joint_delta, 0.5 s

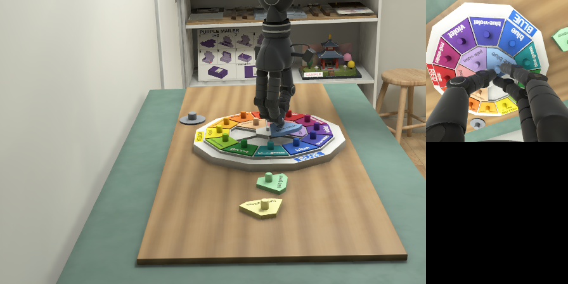R joints 121 26 -111 119 -71 21 102, 636 -48 90, 0 0 -100, 18 98 0, 0, tips 0 -12 175, 15 15 178, -15 2 174. Torso joints 523. Base. Camera 265 1132 510, 38 -85 -36, -92 -39 -4

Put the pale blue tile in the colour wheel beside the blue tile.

R487499497502504485510500t500509496i500487495m500498499 B500500500
